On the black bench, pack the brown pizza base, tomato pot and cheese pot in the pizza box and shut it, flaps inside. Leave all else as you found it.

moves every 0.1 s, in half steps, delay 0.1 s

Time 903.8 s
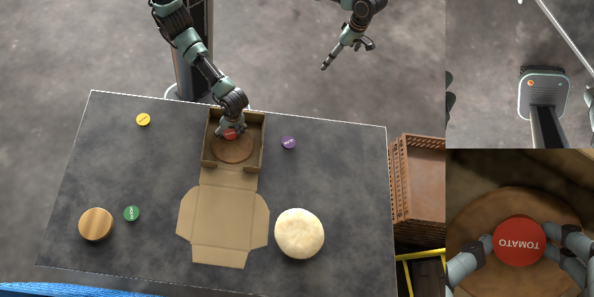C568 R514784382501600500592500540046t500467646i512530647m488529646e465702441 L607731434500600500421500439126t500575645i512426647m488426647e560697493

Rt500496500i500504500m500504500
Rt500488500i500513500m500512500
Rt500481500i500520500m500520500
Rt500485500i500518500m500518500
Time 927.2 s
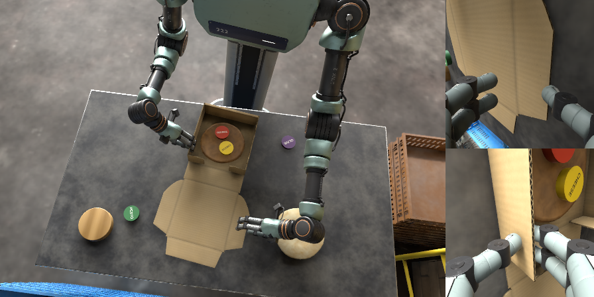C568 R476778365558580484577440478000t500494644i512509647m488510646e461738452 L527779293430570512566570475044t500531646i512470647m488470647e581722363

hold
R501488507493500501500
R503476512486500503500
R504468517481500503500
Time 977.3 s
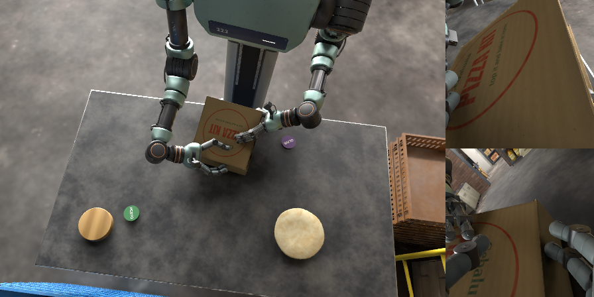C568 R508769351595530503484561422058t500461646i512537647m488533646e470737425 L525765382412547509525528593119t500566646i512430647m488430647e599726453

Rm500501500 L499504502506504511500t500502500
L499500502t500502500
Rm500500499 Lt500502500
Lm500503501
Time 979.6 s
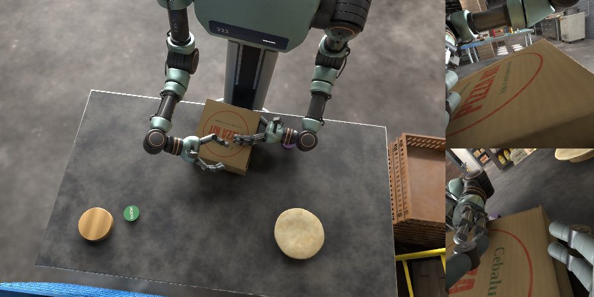C568 R505764354594533491475547415059t500461646i512537647m488536646e471738433 L524767383404504527527526593124t500571645i512430647m488430647e600733437

R475466572434500517500 Lt500498502
R486484572436500516500 Lm500501500
R493496571439500515500m500501500
R500508561451500513500 L500502504504500502500t500497501
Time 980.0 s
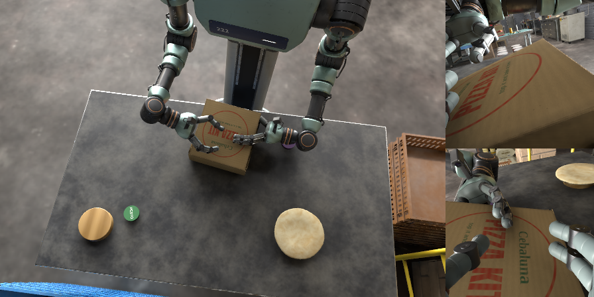C568 R501759367589538474471502404060t500461646i512537647m488538647e469738456 L524767383404504527528526592125t500571646i512430647m488429646e600733437

R501520542470500509500 L503502508506500501500m500502500
R504524521488500503500 L504504511
R502518510 Lt500499500
R500512504
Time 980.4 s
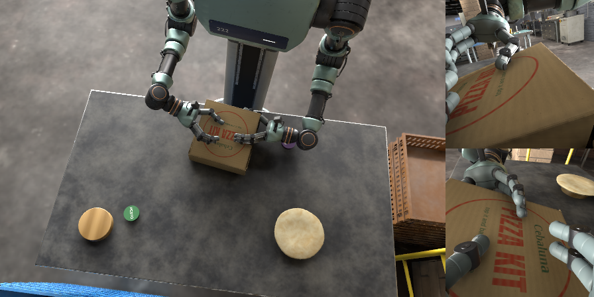C568 R502762375587537467472482406060t500461646i512537647m488538647e469734471 L525768385404504528528524593122t500570646i512430647m488430646e600733438

R499506502
hold
Rt500498500 Lt500499500m500500501
hold
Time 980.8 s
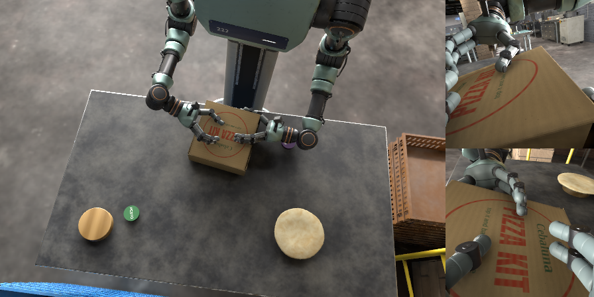C568 R502763375587537467472483406058t500462645i512537647m488538647e469734471 L525768385404503528528524593123t500570646i512430647m488431646e600733438

L498496499t500500499m500499500
R498500499t500497500 L502490510496500500500
R494502498 L509480524490500502500
R494506499 L535476520491498496500t500501501
R496512505 L563474501494496489500
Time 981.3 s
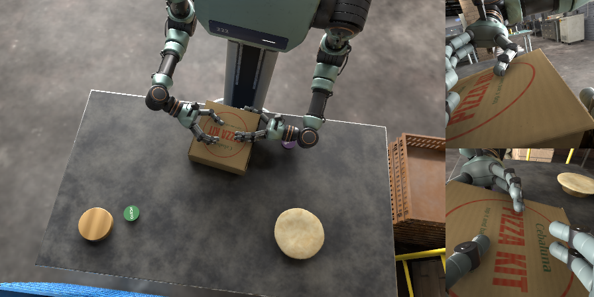C568 R501763375587537467472483406060t500461645i512537647m488538647e469734471 L526766387404504527527527592123t500570645i512430647m488430647e602731440

R501518507 L582472487499496482500
R504522506 L586472483499496482500
R502522505 L573476483500496485500
R500518504 L550482489500496489500
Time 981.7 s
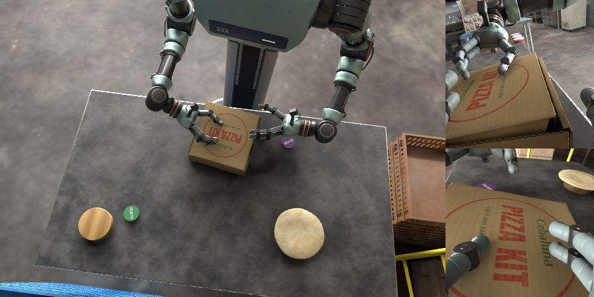C568 R501767376587537467472483406060t500461645i512537647m488538647e468734471 L541761385404515525528526592124t500571646i512430647m488430646e624722439

R500514504t500499501 L527488494501496494500
R499512502
R499508502
L499500502500500500500
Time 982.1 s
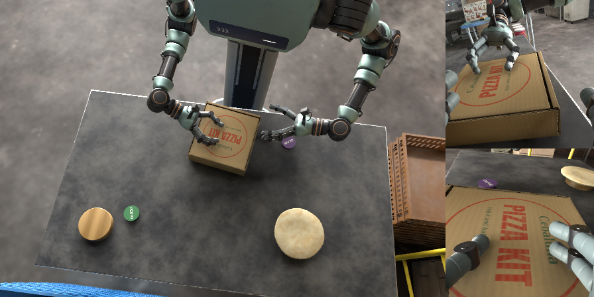C568 R501770376587537467472483406060t500461646i512537647m488538647e469734471 L548758383405520523527524593124t500571646i512430647m488430646e635715435

Rt500499500
hold
hold
R499486502
R497466501
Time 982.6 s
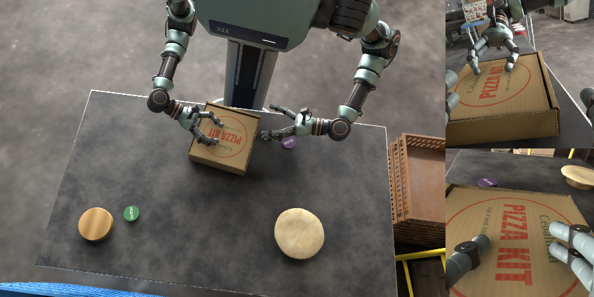C568 R501770376587537467472483406060t500461646i512537647m488538647e469734471 L548759383405520523527524593124t500571646i512430647m488430646e635715435

R479452504499500502500
R457448510500500504500t500501500
R435450515502500505500
R420456518502502505500
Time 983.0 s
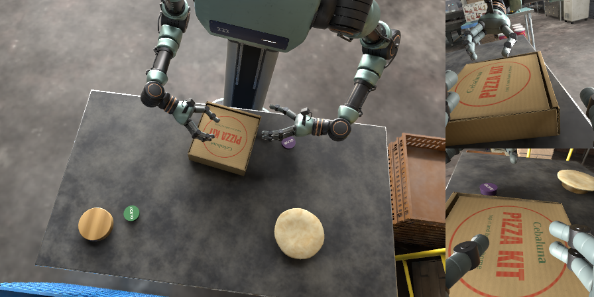C568 R496761377586539467472482406061t500460646i512537647m488538647e462733474 L548759383405520523527524593124t500571646i512430647m488430646e635715435

R413462519501502507500
R415464520501502507500
R430468515501500507500
R449476513502500505500
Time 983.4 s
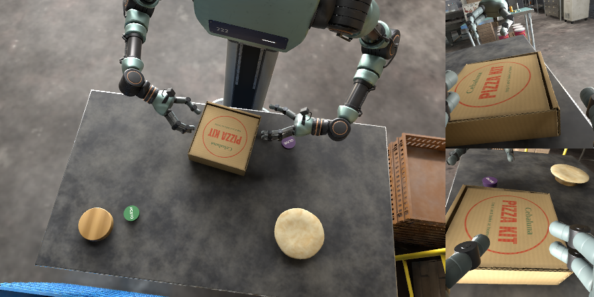C568 R478753381583544467472483406060t500461646i512537647m488538647e432721479 L548758383405520523527524593124t500571646i512430647m488430646e635715435

R473486508
R489494504
hold
hold
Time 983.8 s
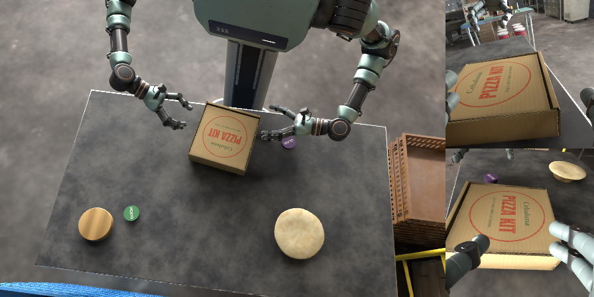C568 R473751383583546468472483405060t500461646i512537647m488538647e418710479 L548759383405520523527524593124t500571646i512430647m488430646e635715435

R500500500
hold
hold
hold
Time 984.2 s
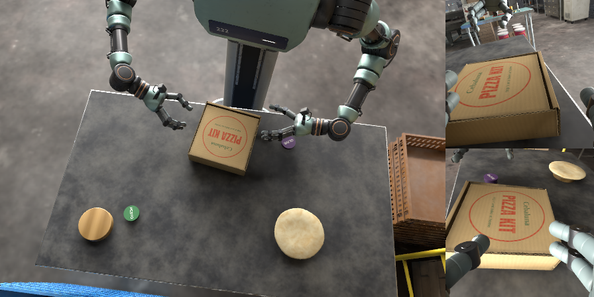C568 R473751383583546468472483405060t500461646i512537647m488538647e418710479 L548759383405520523527524593124t500571646i512430647m488430646e635715435

hold
hold
hold
hold
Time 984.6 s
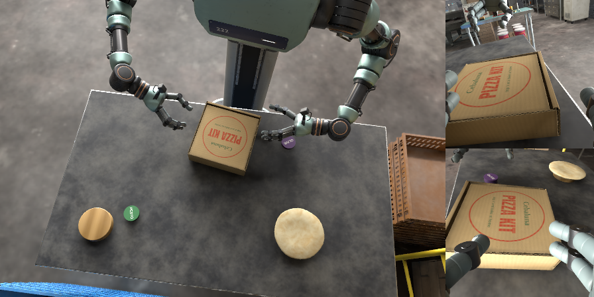C568 R473751383583546468472483405060t500461646i512537647m488538647e418710479 L548759383405520523527524593124t500571646i512430647m488430646e635715435

done
